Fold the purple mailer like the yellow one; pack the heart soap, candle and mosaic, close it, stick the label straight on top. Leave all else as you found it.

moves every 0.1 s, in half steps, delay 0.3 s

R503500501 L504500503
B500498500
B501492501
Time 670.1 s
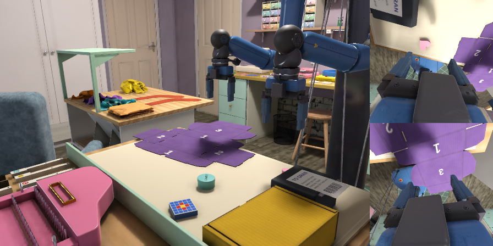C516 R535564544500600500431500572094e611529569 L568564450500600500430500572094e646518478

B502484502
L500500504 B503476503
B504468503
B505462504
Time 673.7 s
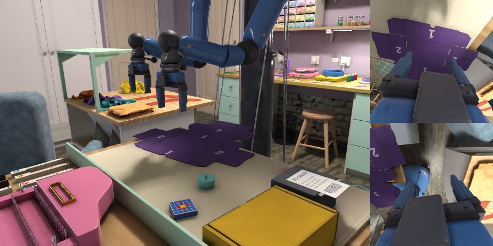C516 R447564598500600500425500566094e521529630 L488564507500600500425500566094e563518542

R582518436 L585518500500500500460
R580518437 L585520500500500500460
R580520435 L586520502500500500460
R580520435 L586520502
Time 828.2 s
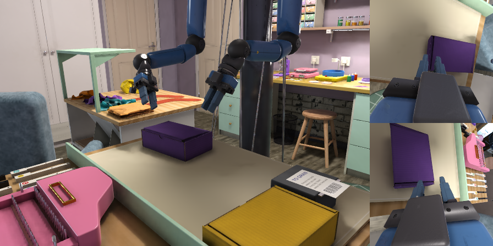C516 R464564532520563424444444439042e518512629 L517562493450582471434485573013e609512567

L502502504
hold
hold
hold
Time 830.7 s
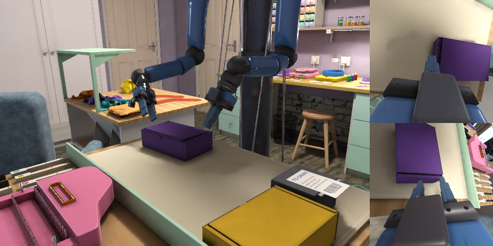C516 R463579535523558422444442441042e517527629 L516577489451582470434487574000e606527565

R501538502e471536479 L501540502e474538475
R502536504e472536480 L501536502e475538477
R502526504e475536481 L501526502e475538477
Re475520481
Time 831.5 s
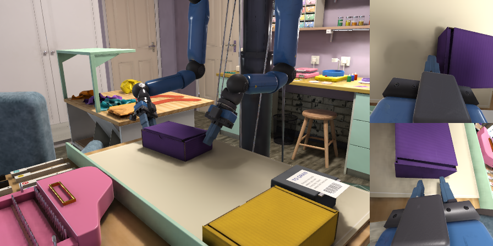C516 R463593535523558422444442441042e517543629 L516591489451582470434487574000e606543565

R503502501 L502504504
R508502498 L494504510
R517502494 L486504516
R521502492 L480504519502502499500
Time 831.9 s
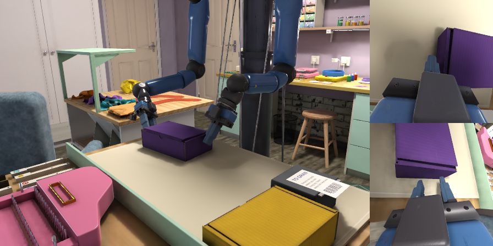C516 R464593535523558422444442441042e517543629 L516591489451582470434487574000e606543565

R521502492502502499500 L480506519503502501500
R516486492507502505500 L491506509505500506500
R516466492511500513500 L498506505513502513500
R521450485516498519500 L501506502519502520500
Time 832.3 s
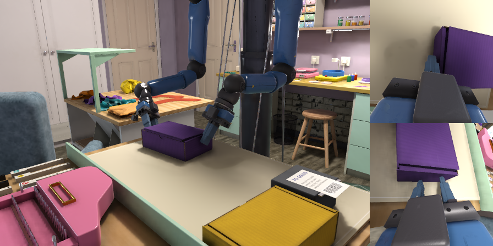C516 R466593534523558422444442441042e518543629 L513591491451582471435487575000e605543564

R526438480521498521500 L504506500523502524500
R528432475522500522500 L506508499527500527500
R530434471522500522500 L506510499528500529500
R534438470522500522500 L504510500528500529500
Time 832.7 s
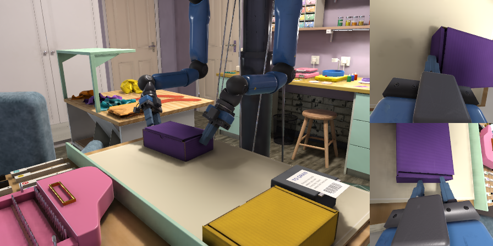C516 R468587533516567428449443436042e521543631 L513592491444580477436476573000e605543564

R537442466521500523500 L504512500527502527500
R542446463521500523500 L504512500527502527500
R545450460522498522500 L504512500527500527500
R546454454524498521500 L504512500529500526500
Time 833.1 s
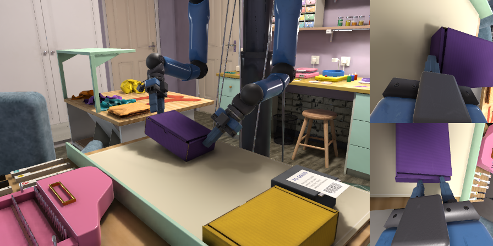C516 R473572528502582442459448425042e520543629 L515593489429570491443451566000e605543563

R546458453525502519500 L502512499528502524500
R540466455522502513500 L502508499525504519500
R532478461516502510500 L500504500521504514500
R520492477510502506500 L497500504513502509500
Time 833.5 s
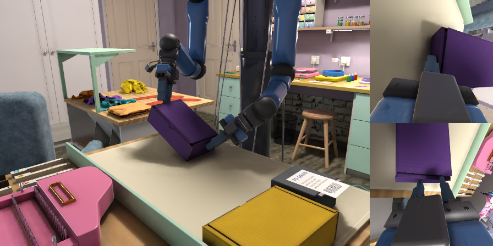C516 R480559521486590458469456416042e516541616 L517594487417556503455429554000e603543558

R511502490503500501500
hold
hold
hold
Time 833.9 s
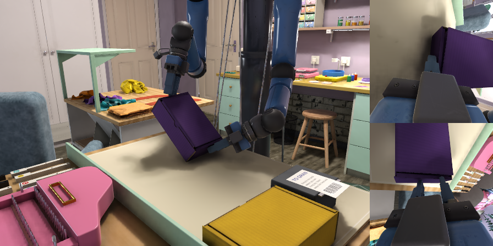C516 R485552514476593472471466411042e516537602 L518596486412546512463418544000e601542552

hold
R496508493502504490500 L496490502504504496500
R487508491504508482500 L493484499509508487500
R476510488505510475500 L488476495510512479500
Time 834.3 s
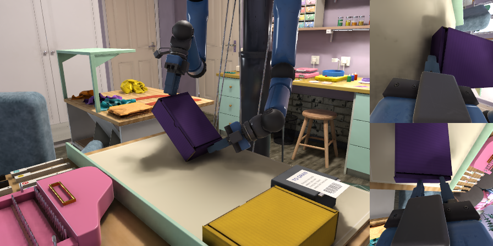C516 R485552514476593472472466411042e516537601 L518596486412546512463418544000e601542552

R468514489507512470500 L487472493512514474500
R465520493508514467500 L486470494510514470500
R465522497505514466500 L484472495508514471500
R467526505501512466500 L480472496505512470500
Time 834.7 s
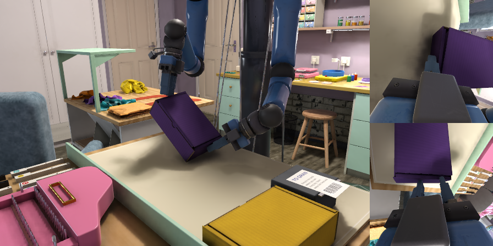C516 R482552512485596476464473411042e512535596 L517594485418555518456421543000e599541548

R469530509498514465500 L479472499504512469500
R469534509498514465500 L478474500504514471500
R471538510498514465500 L478476500504514471500
R475540513498514465500 L476478501503512470500
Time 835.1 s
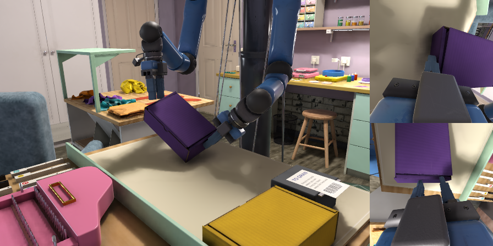C516 R473556512507598482451488414042e503531592 L515590482436572528442431544000e593538539

R479542515495514464500 L475478504501512470500
R483548524490514467500 L475480508495512471500
R490554530484514472500 L478482513489512474500
R502554535474510484500 L484490521482510487500
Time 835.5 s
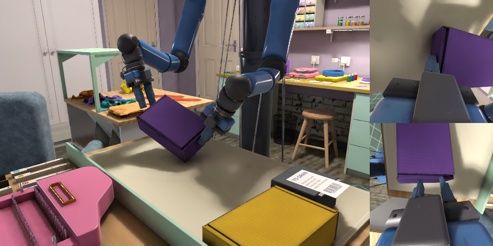C516 R466562514527594481442500419042e494528592 L511586481456583533432445548000e583533531

R514548538467506496500 L492498529473506500500
R522540534465504506500 L502504530470504511500
R524532526466504513500 L506506530471502517500
R522532522466502517500 L507510528471500519500
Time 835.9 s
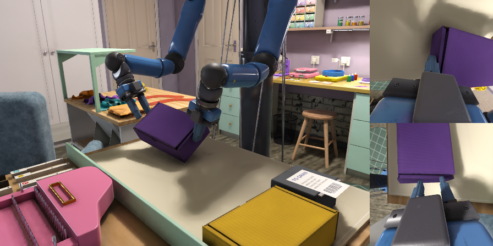C516 R461572519545585471436507423042e492531601 L507584481479593530426465558000e575530529

R521534519466502517500 L505514527472500521500
R517534516468502516500 L504516525471502522500
R517534516468502516500 L505516527471502522500
R518534513467502514500 L505518527472500521500
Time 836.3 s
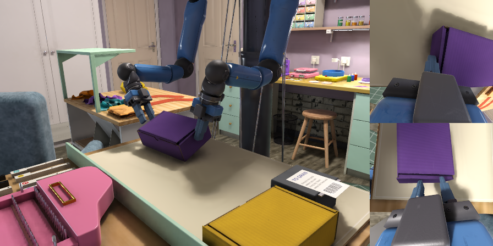C516 R464581527537577448436481426042e503539615 L509585486472596505430476567000e585538543

R516534510469502513500 L504520525472500521500
R513530509475502513500 L502516521477502516500
R511528508480502510500 L502514517484502513500
R502512513490500503500 L510502497491502509500
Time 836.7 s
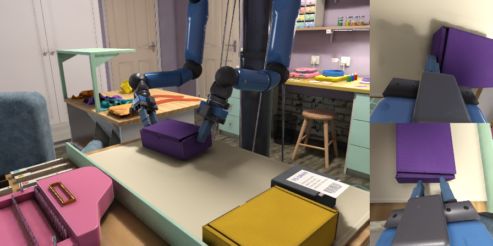C516 R466589531528567432440457433042e514542626 L511589490459590483433483572000e597542557

R494488519499500498500 L522488482
R492450506504502500500 L526456476
R501422488509506504460 L524428481
R512442467518510509460 L521430485
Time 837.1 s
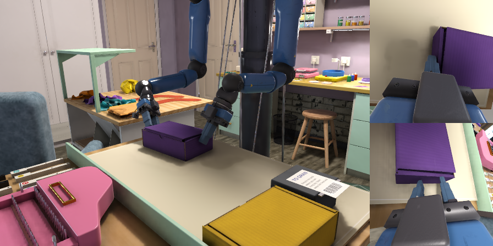C516 R466591534523558422444442441042e519543630 L513591491451582472435487575000e605543564

R518474446526514512460 L517446489
R518492437529518512500 L509472496
R517496436529518512464 L502494499
R515498436528518515500
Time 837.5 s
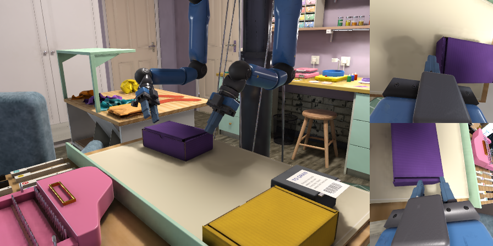C516 R466579531517565426443445439042e519543630 L518578486451582472435487575000e605543563

R517496440528518515500
R518496451524514512500
R512496462518512509500
R506498481511506504500
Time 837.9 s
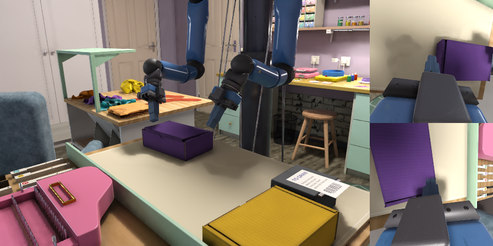C516 R469577516501580440440453436000e515542621 L519575485451582472435487575000e604543563

R503500496
hold
hold
hold
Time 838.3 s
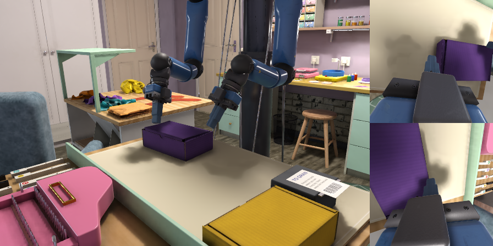C516 R472576507491587452437458435000e513539610 L519575485451582472435487575000e604543563

hold
R508514507498502501500
R513526513
R513526513499502503500
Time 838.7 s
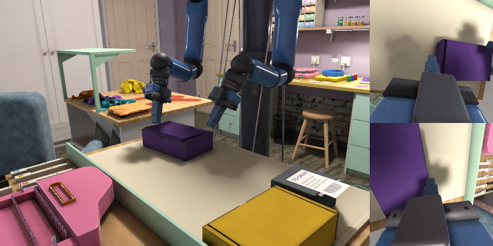C516 R472576507491588453437458434000e512539610 L519575485451582472435487575000e604543563

R509522509
R506520504
R504520503
R504520503
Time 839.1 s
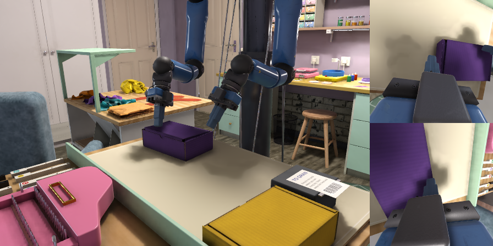C516 R474580509489587453437457435000e514540613 L519575485451582472435487575000e604543563

R504524503
R504524503
hold
R504524503503500496500
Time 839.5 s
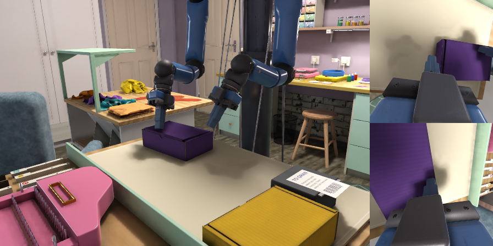C516 R474583509488587452437456436000e515540614 L519574486451582472435487575000e604543563

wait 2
R504528503
R504532503
R504536503
R504538503
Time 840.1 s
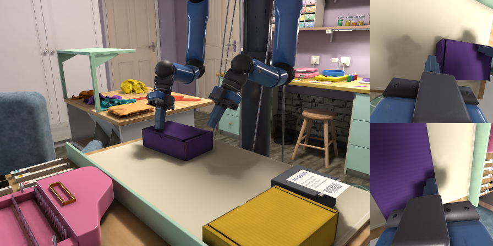C516 R474583509488587451437456436000e515541614 L519574486451582471435487575000e604543563

hold
hold
hold
R504524503 L509512491508496503528
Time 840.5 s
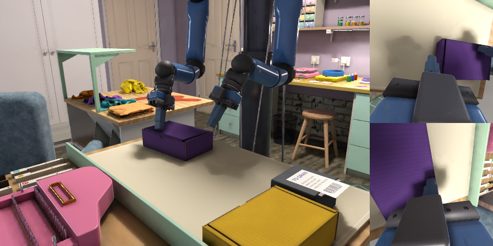C516 R474583509488586451437455437000e515541614 L519574486450582471435487575000e604543563

R504508503 L522520482518492504500
R504492503 L534524478524488508500
R504478503503502496500 L543522478528486511500
R504466503500508496500 L548518480530486514500
R499464507500516496500 L548512480530486514500
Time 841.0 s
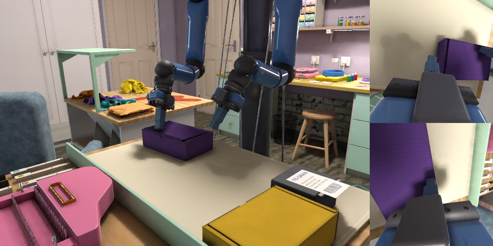C516 R474583509488587452437456436000e515541614 L522576484450583475433481572002e604543562

R485472519501524493500 L548508480529486517500
R471484532501530488500 L547504478526486521500
R462492541503532487500 L549500478524486521500
R458496546503532487500 L550496479522486522500
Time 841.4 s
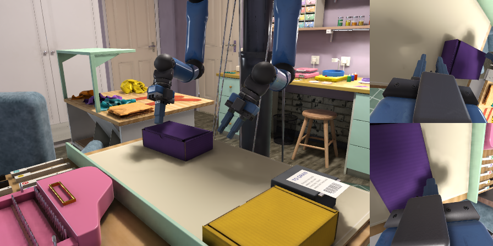C516 R474577509489588453433458439000e514540613 L530580479444582487429462560028e604543559

R457500548501534488500 L553490480521486523500
R459500547501534488500 L555484479520486526500
R458500546503532487500 L556480478518486527500
R457498544504532489500 L559478479514486529500
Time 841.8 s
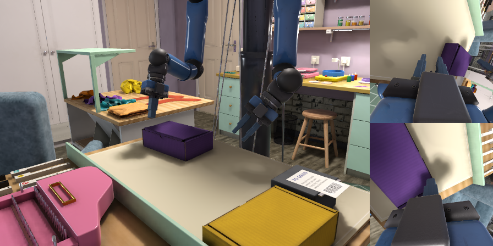C516 R466574518485590458416466458000e513541615 L542580473431573497433438540028e604542556

R458498546502532490500 L561474478513486529500
R460498545501532488500 L566468480511486530500
R460500545503532487500 L570464483507486532500
R458498546504532489500 L572464484505486531500
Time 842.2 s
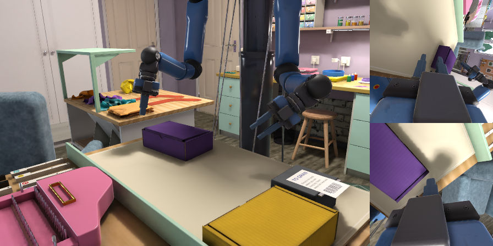C516 R456573528484592463405475481000e512541617 L554575468418557497444421524028e606542553

R459500547502534490500 L577462484503484532500
R460500545502534490500 L578460486500484531500
R458500546501532488500 L570466492497488526500
R457498548503532487500 L555474497496490520500
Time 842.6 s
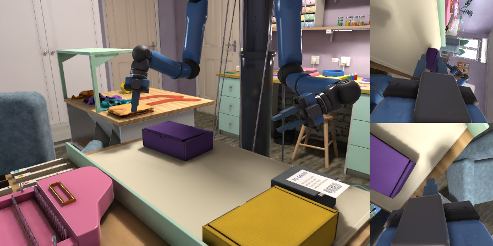C516 R446572537484593468401484505000e509541617 L569567464407536491463408513028e609542551

R456498547504532489500 L529486499499494512500
R458498546502532490500 L509496500
R464500540502526490500 L501500502
R471500532501520493500
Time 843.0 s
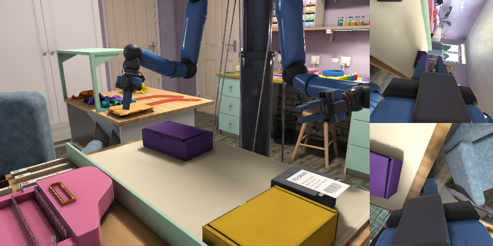C516 R437572547485595474405493530000e505540617 L584559461403516481481402512028e613541550

R485500519501512497500
hold
hold
hold
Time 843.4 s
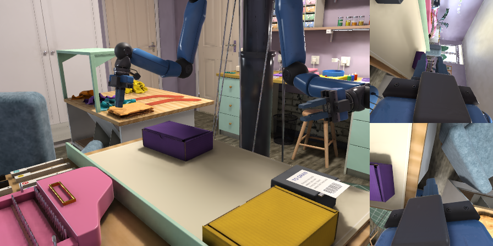C516 R428572556487597477412499548000e501539617 L585559461403515480483402511028e613541549

hold
B501505498
B502514494
B504524490
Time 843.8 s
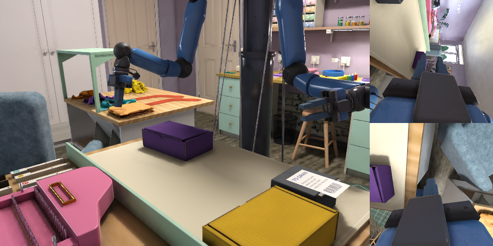C516 R428571556486597478413499550000e501539617 L585559461403515480483402511028e613541549

B505533486
B507542483
B508549480
B509554478
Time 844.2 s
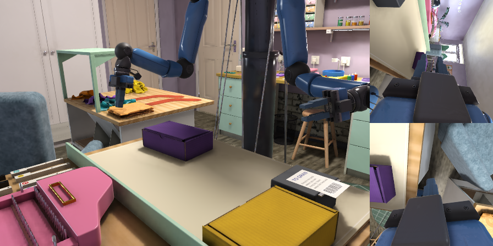C516 R430572555486597478414500551000e504539614 L585558458403515482482402512028e616541545

B509557476
B510560474
B511562473
B511562473
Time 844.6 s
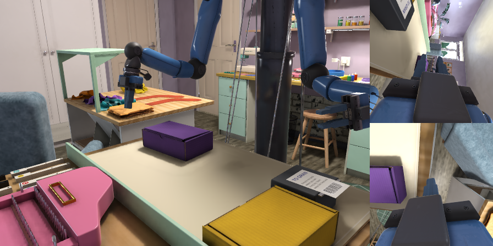C516 R440571549485597479417499555000e519539602 L590559443402515487483402512028e625541526

B510561475
B510558476
B509553478
B508546480
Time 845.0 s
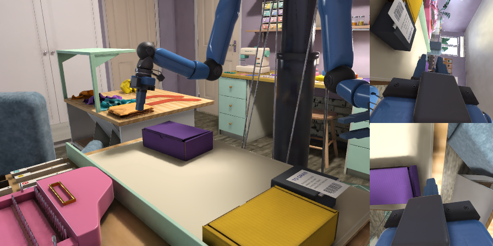C516 R453571539483597480422499562000e536539586 L594559422401515495484402514028e636541502

B506540483
R501502506 B505531486
B503523490
B502513494
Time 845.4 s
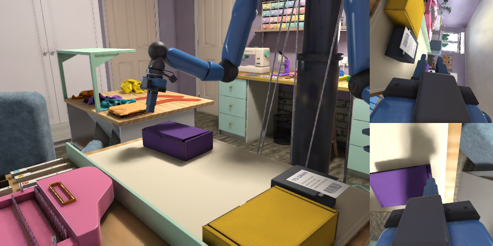C516 R465571528482597482426499567000e550539570 L597559401401515502486402515028e644541479

hold
hold
hold
hold
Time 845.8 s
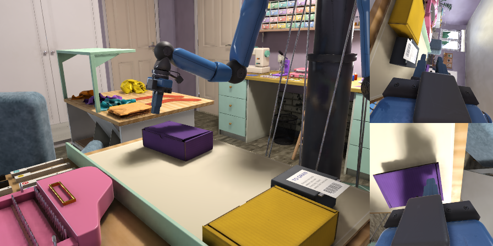C516 R470571523481597483429499570000e556539563 L597559390401515506486402515028e647541469

hold
hold
hold
hold
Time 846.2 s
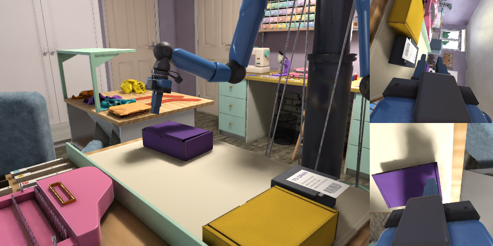C516 R470572524481597482429499570000e556539564 L596558392401515506486402516028e647541469

hold
hold
R503498501 L501498502
R504488500e476478488 L503488501e496484484
